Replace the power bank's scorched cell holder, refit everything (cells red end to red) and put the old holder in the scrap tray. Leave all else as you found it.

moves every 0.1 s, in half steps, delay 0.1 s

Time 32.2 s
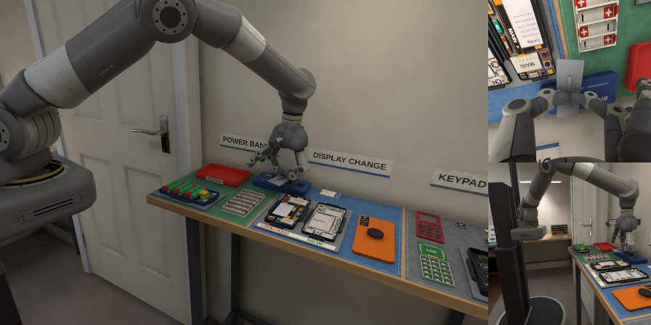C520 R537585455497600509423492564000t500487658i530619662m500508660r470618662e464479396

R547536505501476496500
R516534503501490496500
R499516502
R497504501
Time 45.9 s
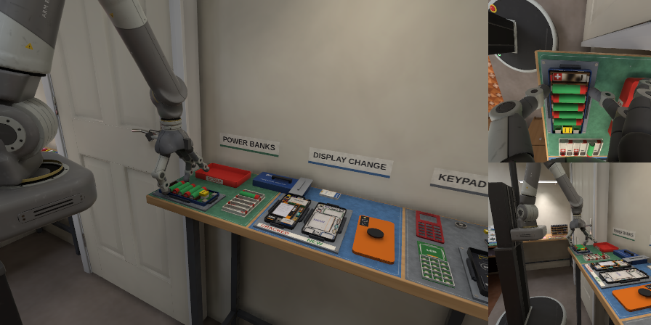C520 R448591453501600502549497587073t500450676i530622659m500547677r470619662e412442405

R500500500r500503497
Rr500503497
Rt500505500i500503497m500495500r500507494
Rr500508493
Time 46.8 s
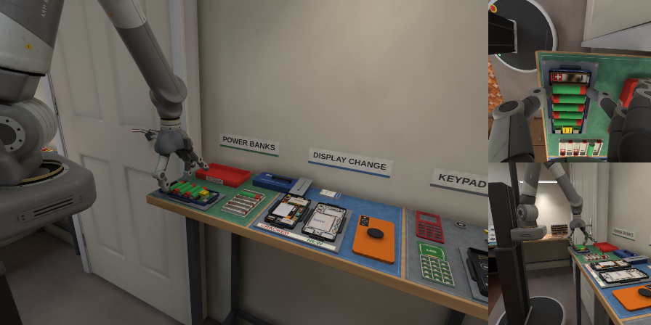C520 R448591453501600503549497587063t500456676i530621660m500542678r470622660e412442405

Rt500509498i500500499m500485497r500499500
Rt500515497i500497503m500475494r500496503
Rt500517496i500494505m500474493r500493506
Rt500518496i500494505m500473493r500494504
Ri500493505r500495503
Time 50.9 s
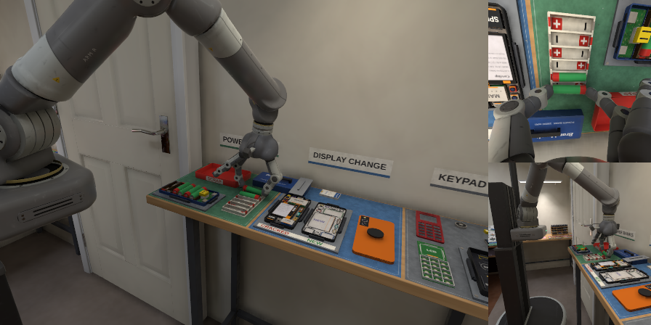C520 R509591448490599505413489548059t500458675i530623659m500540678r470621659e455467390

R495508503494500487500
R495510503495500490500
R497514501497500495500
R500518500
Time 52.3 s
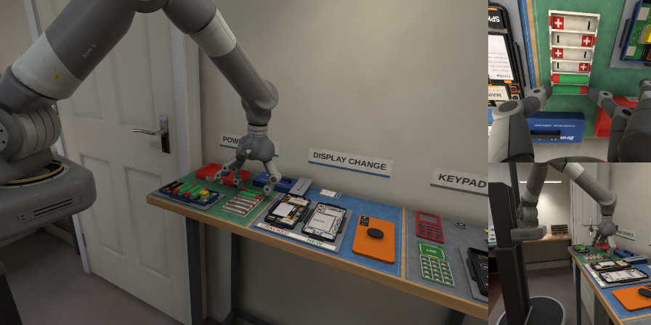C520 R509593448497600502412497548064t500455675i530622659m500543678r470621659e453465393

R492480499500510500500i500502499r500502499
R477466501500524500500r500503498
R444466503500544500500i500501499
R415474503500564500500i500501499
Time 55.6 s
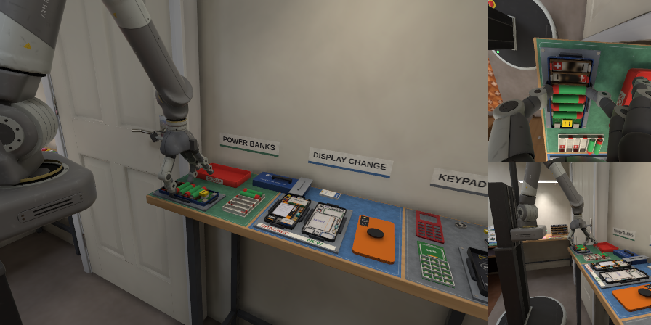C520 R453591450501600503548497588059t500458675i530613666m500540678r470612667e414442404

R504460499500496500500i500493504r500497502
R521460492500480500500i500496502r500496502
R545470485500460500500i500495503r500499501
R568484478502442501500i500494503r500499501e531508477
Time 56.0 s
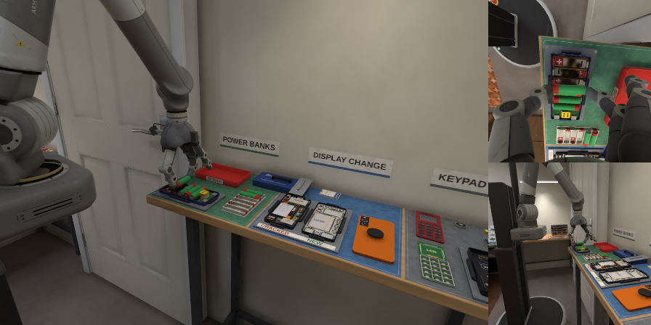C520 R454584449501600503542497591059t500457675i530605672m500540678r470606671e409440401

R578494473501430503500r500498501
R581500472501426503500r500500499
R580502474504424501500i500496501r500502499
R580504474504424499500
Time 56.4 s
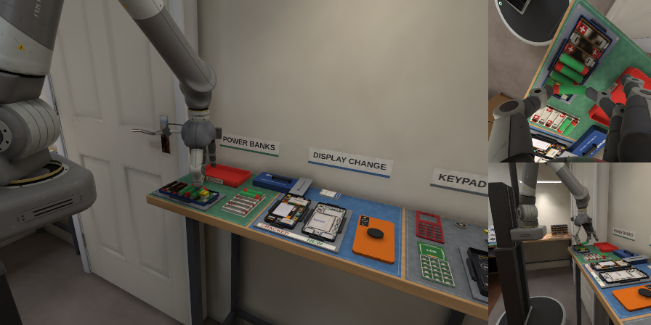C520 R470582444498600504493496600059t500457675i530599675m500540678r470601674e418443396

R581504472503424499500i500496501
R583508473503424499500
R582512474503426499500
R573520478503434499500
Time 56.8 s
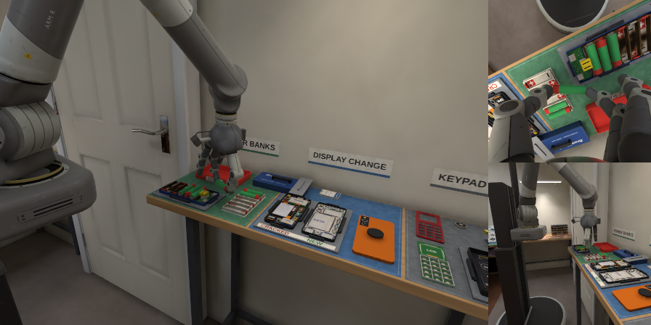C520 R488583438495600505439493579059t500457675i530594676m500540678r470606672e432449389

R556524483503444499500
R530516491501466498500
R509506497
R500500500
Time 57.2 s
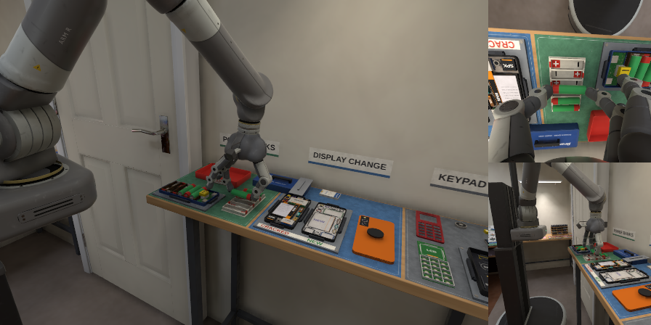C520 R501587434493600504413491548059t500457675i530594676m500540678r470606672e443457385

hold
Ri500504499r500504497
Ri500510495
Ri500510495
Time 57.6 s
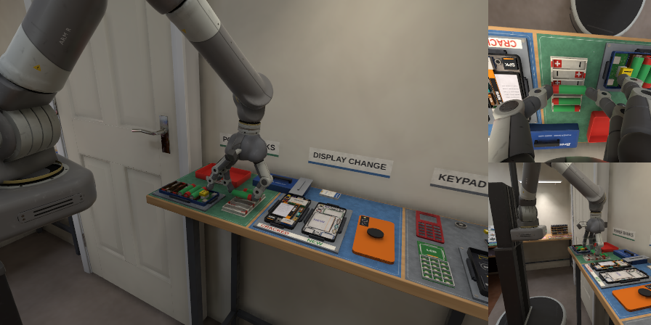C520 R501588433493600504412492548059t500457675i530595676m500540678r470606672e443457385

Ri500510495
Ri500510494r500504497
Ri500510494
Ri500509494r500504497
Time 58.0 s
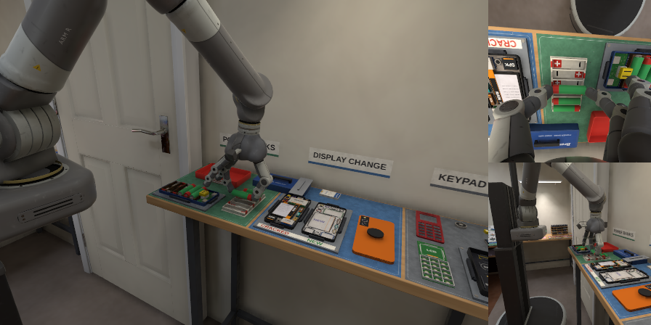C520 R501588434493600504412492548059t500457675i530608670m500540678r470605672e443457385

Ri500509493r500504497
Ri500509493r500504497
hold
hold
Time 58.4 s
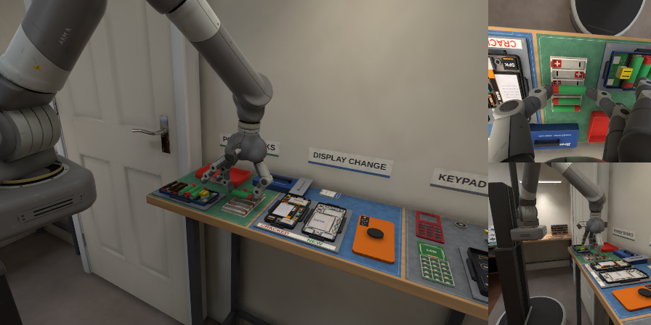C520 R501587434493600504412492548059t500457675i530619662m500540678r470603673e443457385

R500506500501500504500
R501514498503500505500
R503516499
R502512501
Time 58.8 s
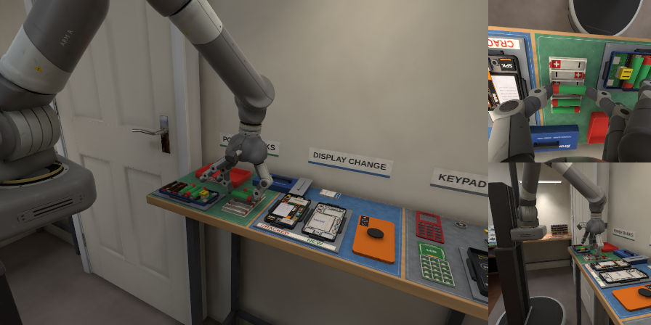C520 R501589433491599505413490548059t500457675i530622659m500540678r470602674e445458384

R502506501500500500500
R503504497
R501504498496500492500
R496508501494500487500
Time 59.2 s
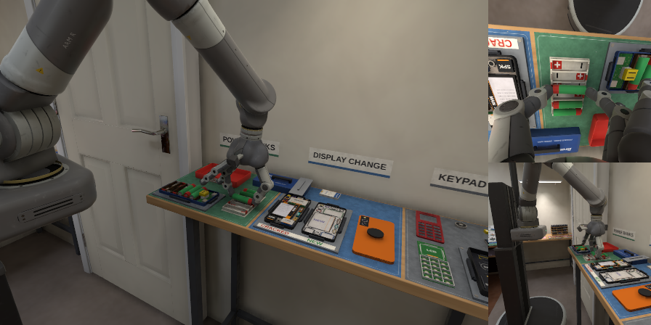C520 R501591433491599505413490548059t500457675i530622659m500540678r470602674e446459384

R494512504495500490500
R497514501
R500516500
R500520500
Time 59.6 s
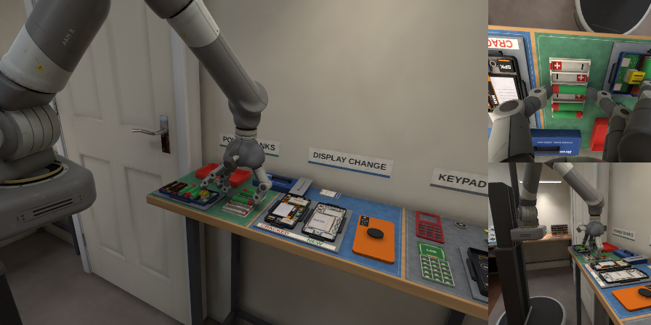C520 R501593433498600502412497548059t500457675i530622659m500539677r470602674e445458387

hold
Ri500504496r500504498
R498516499499500502500m500477495
hold
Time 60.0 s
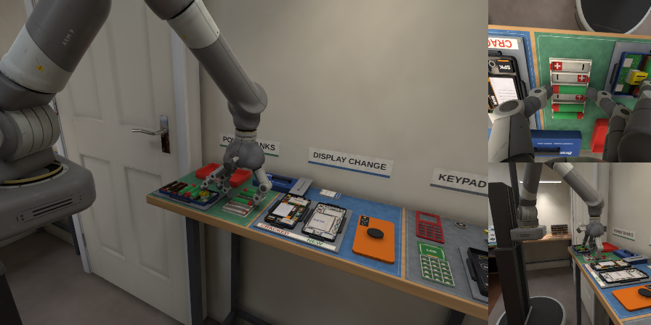C520 R501593433498600502412498548059t500457675i530623658m500540677r470602674e445458387

Ri500501499r500504497
Rr500504497
R498514499t500512498m500482496r500503498
R498508499t500504499m500494499r500500501
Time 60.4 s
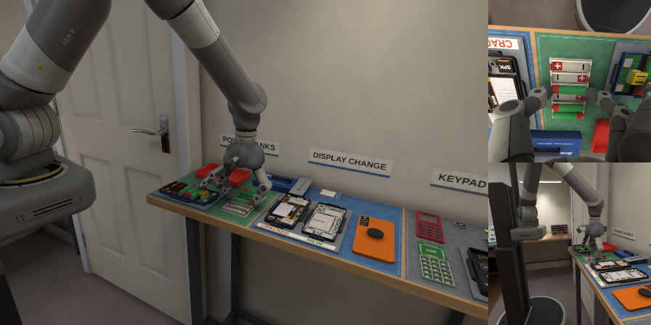C520 R501593433498600501412498548059t500458675i530626655m500540677r470607671e445458387

R498502499t500499500m500501500r500497502
R497498501t500498500m500502500
R498496499t500497500m500503500
R500496500t500496500m500503500
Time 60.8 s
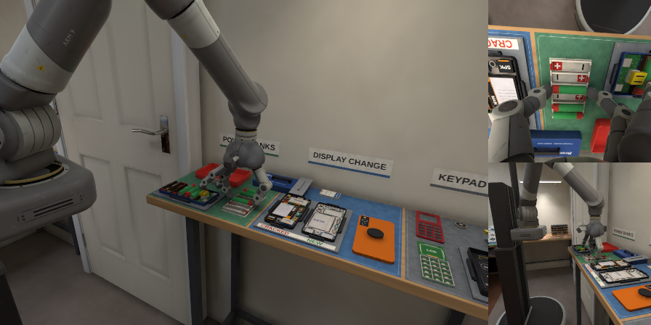C520 R501593433498600501412497548063t500456675i530626655m500542677r470604673e445458387

R499494502500502500500t500494500m500505500r500510493
R492480504500512500500t500496501i500499501m500504501r500518487
R479466506500524500500r500517488
R454468512500546500500i500499501
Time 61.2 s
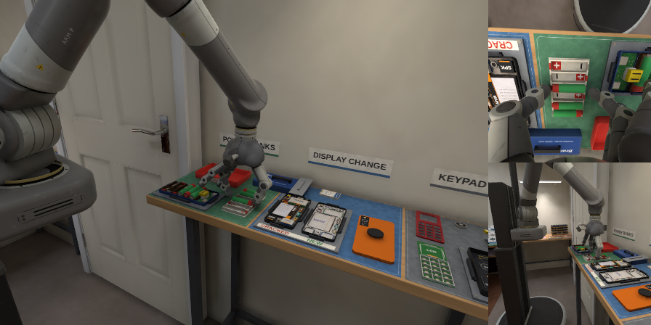C520 R500591434498600501414497552072t500451675i530626655m500546678r470606672e443456388

R432476520500564500500
R425484524500572500500r500505496
R427490522499574502500r500505496
R427496522499576502500r500505496
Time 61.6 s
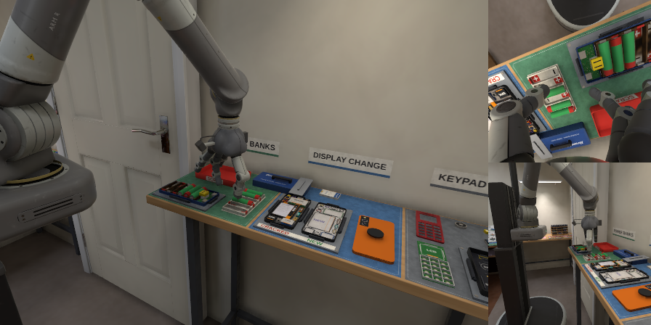C520 R487585438499600502445498583074t500450676i530625656m500548678r470616664e431448393

R427498522500576500500r500505496
R427498522500574500500r500505495
R427502522501574503500r500504496
R427510522501572503500r500504496
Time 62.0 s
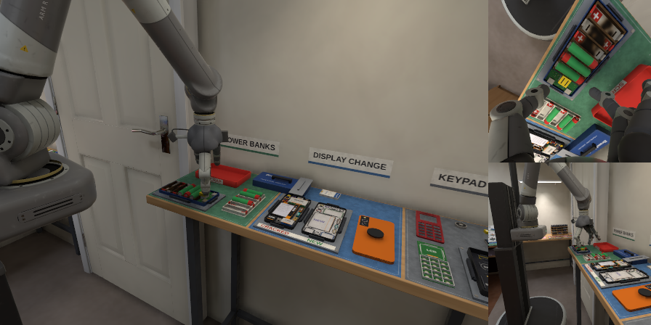C520 R471584443501600502500498600074t500450676i530625656m500548678r470621660e419443398

R432518520500566500500r500503497
R455526515500544500500
R481532506499522502500e523508508
R497524501r500503497
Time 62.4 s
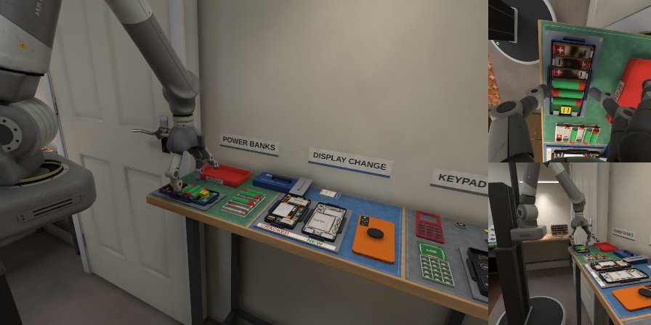C520 R458588447502600502545497589074t500450676i530625656m500548678r470619662e413441403

Rr500503497
Rr500503497
Rr500507494
Rt500504500m500496500
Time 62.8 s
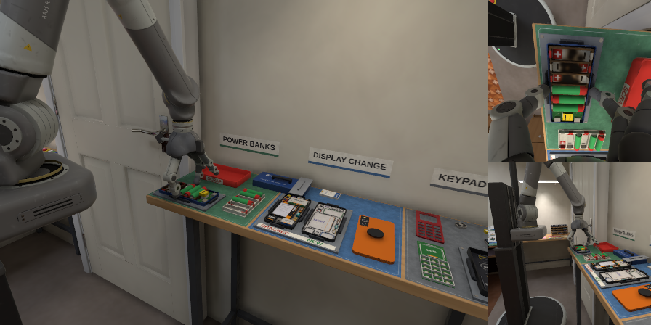C520 R457591448501600502548498588074t500450676i530625656m500548678r470617663e416443403

Rt500505500m500495500
Rm500495500
Rt500505500m500495500
Rt500500499m500495500
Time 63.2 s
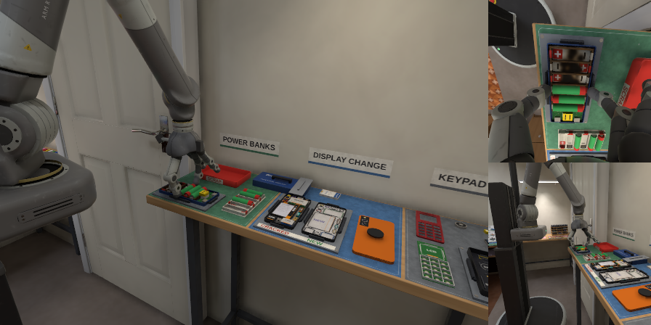C520 R457591448501600502548498588067t500453676i530625656m500544678r470624657e416443403

Rm500495500
Rt500503499i500499501m500495499
Rt500511499i500496504m500486497r500497503
Rt500517497i500493506m500477494r500493506
Rt500518497i500493506m500474493r500491508
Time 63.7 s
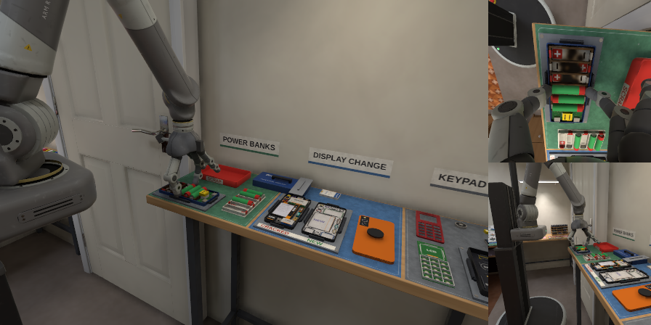C520 R457591448501600502548498588061t500456676i530623658m500540678r470623658e416443403

Rt500518497i500492506m500472493r500492506
Rt500517497i500492506r500492506
R501496498i500492506r500493505
R501478498i500492505m500473493r500497502
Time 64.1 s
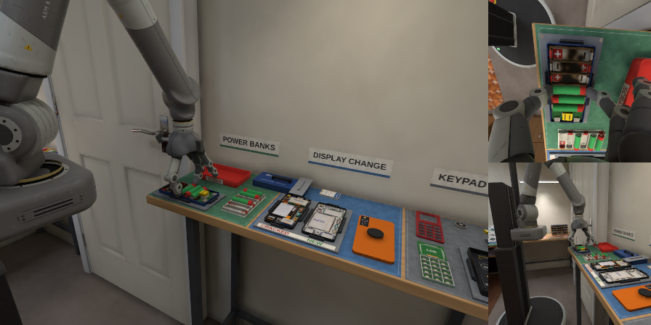C520 R457591448501600502548498588059t500458675i530613666m500540678r470610669e416443403

R503458499503498499500i500492505m500472492
R520458496503480499500i500492505
R543470491500458500500i500492505
R566486490501440503500i500492504m500473493
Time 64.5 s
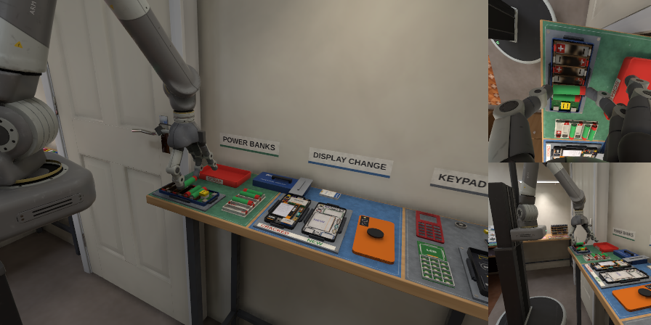C520 R460583447501600503538497592059t500457675i530604672m500540678r470605672e411441400

R576496487501428503500
R579500484502424501500
R578502486504424501500i500497501
R576504485504424501500
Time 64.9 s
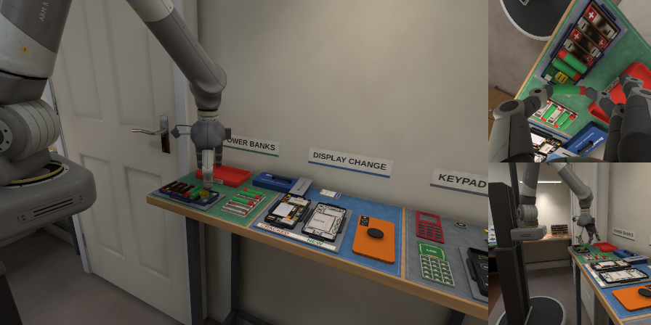C520 R477582444498600504484495599059t500457675i530597675m500540678r470605672e421444397

R576506485503424499500
R578508486503424499500
R578512488504426499500
R569518489504434499500
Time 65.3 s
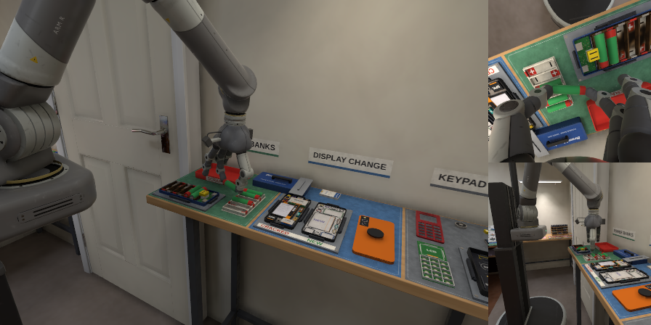C520 R494584440494600504433493573059t500457675i530595676m500540678r470605672e435451391

R554522490503446499500
R529516495501468498500
hold
hold
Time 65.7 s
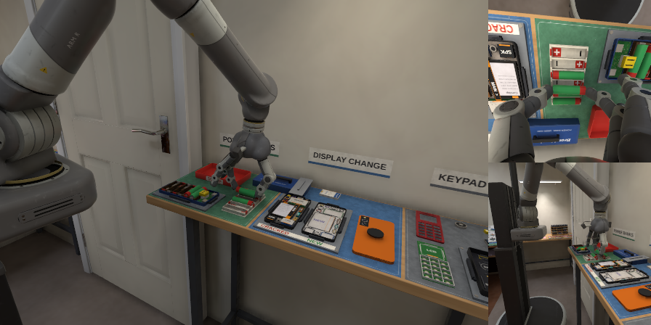C520 R504588438492600504412491547059t500457675i530595676m500540678r470605672e446459388

hold
Ri500507497r500504497
Ri500510495
Ri500510495
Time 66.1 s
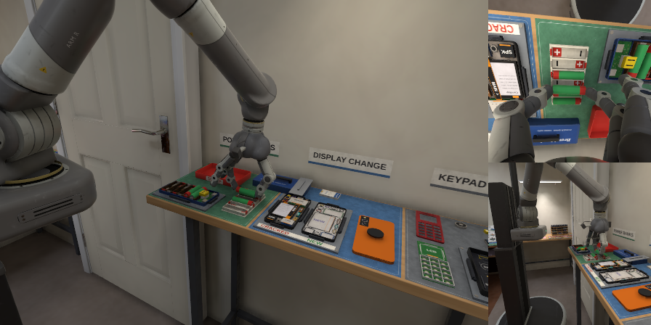C520 R503588438493600504412492548059t500457675i530598675m500540678r470605672e446459388

Ri500510494r500504497
Ri500510494r500504497
Ri500510494
Ri500509493r500504498
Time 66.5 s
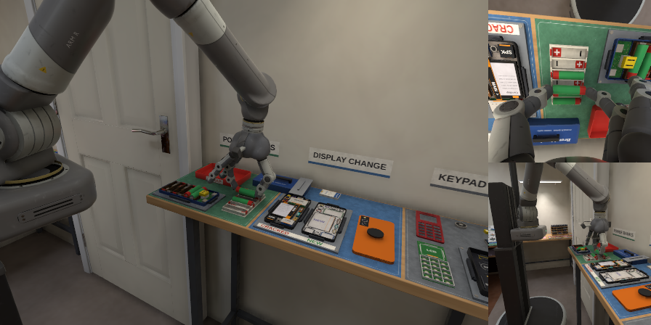C520 R503587438493600504412492548059t500457675i530611668m500540678r470603673e446459388

Ri500509493
hold
hold
R501508498501500503500e512510489
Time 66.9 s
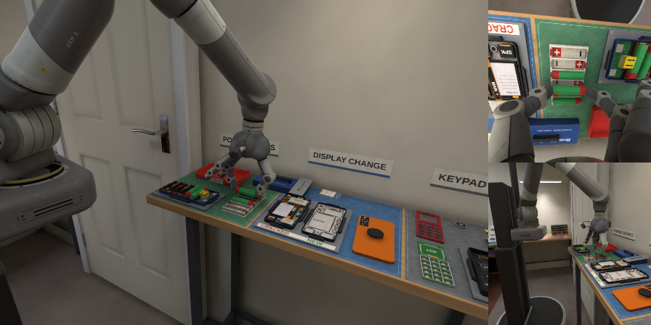C520 R503587438493600504412492548059t500457675i530621660m500540678r470606671e446459388

R501514496503500505500
R501516496
R502512501
R502506501
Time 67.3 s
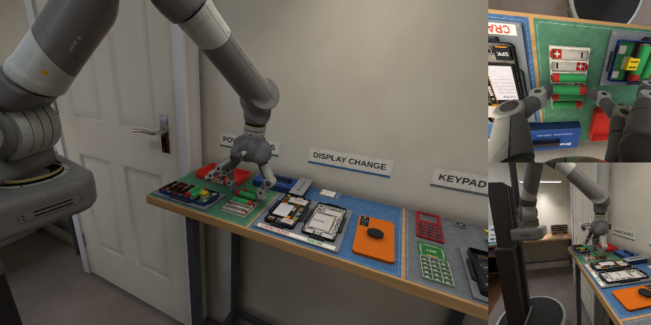C520 R503590438491599505413489548059t500457675i530622659m500540678r470607671e448461386

R503502499
R500504500496500492500
R497508503492500487500
R495512503495500490500
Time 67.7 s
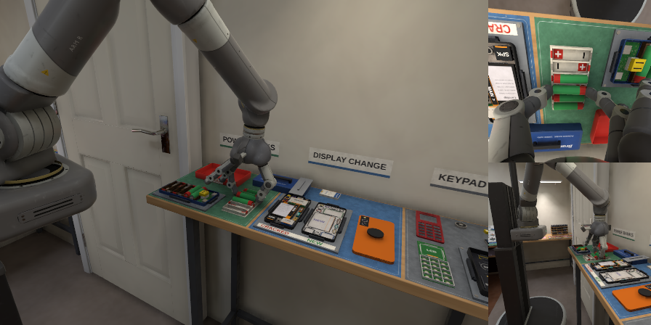C520 R504592438494600503412494548059t500457675i530622659m500540678r470607671e448461387

R498514499
R501516498
R500516500
R498516499
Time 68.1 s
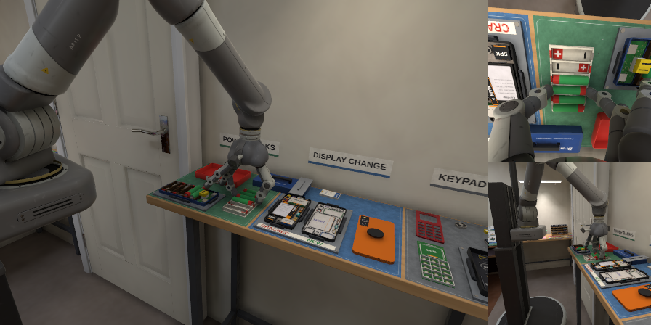C520 R504593438498600502412497548059t500458675i530622659m500540678r470607671e448460389

hold
hold
R498508499t500508499i500502498m500486498r500502498
R498502499t500499500i500499500m500499500r500499500
R498500499t500499500i500500501m500501500r500500501
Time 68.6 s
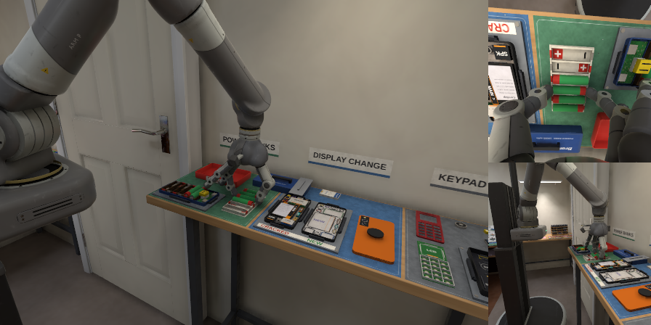C520 R504593438498600502412497548060t500457675i530623659m500540678r470607671e447460389

R498498499t500498500m500502500r500500501
R498496499t500497500m500503500
R497492501500502500500t500494500i500501500m500506500r500505496
R491480501500510500500t500494500i500502499r500509494
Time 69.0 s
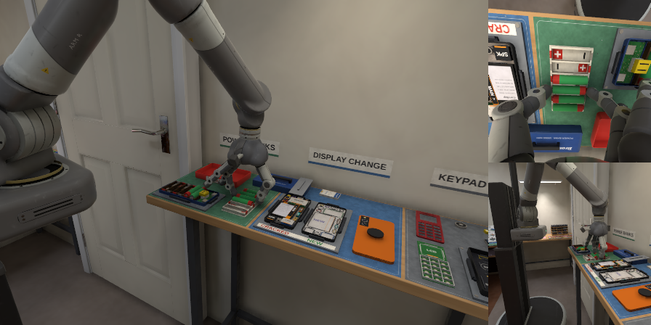C520 R503592438497600502412497548066t500454675i530622659m500543678r470606672e447460389

R480468504500524500500t500496500r500511492
R458468507500548500500t500499500i500501498m500501500r500512491
R437476511500566500500i500502498r500509492
R431486511500572500500r500507494
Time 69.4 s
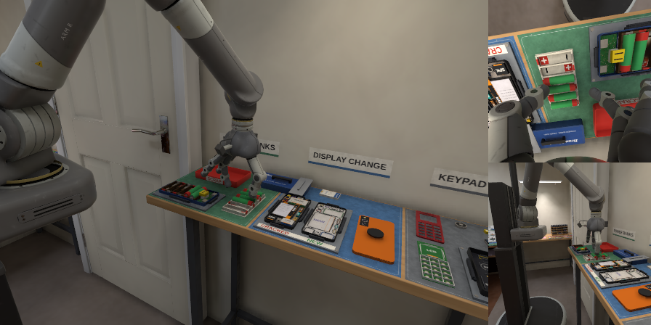C520 R497587439498600502429497570074t500450675i530623658m500547678r470619662e440454390

R432490509499574502500r500504496
R432494509499574502500
R431496511499574502500
R429500510499574502500r500501499
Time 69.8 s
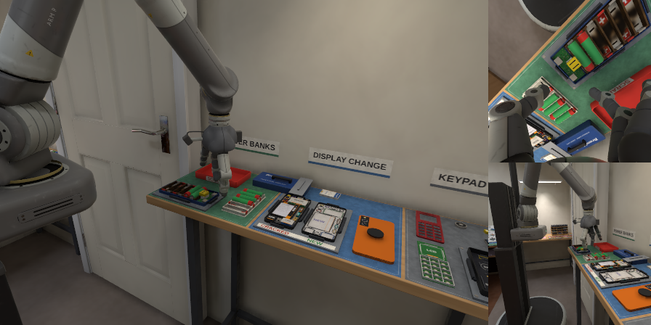C520 R481585442499600503478497597074t500450675i530625656m500547678r470624658e428447396

R432502509500574500500
R432508509500574500500
R434516510500568500500
R458528507499544502500
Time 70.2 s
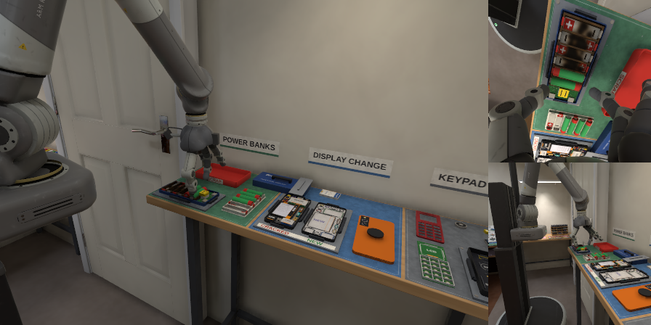C520 R466586444501600502534497594074t500450675i530625656m500547678r470624657e416442400

R484532503501520503500
R498522499502508501500
R500506500500502500500
hold
